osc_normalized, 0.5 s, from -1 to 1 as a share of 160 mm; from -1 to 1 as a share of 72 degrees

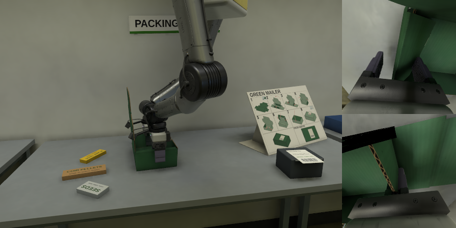R 347 -78 825, -1 0 -100, 63 -78 0, 3. L 188 106 857, 0 0 -100, 63 -78 0, 70. Base. Camera -283 891 1245, 45 -86 -24, -89 -46 -3

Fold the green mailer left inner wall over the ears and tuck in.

[-0.010, -0.006, -0.025, 0.000, 0.000, 0.000, 0.62, -0.011, 0.006, -0.058, 0.004, -0.002, -0.008, 0.66, 0.000, 0.000, 0.000]
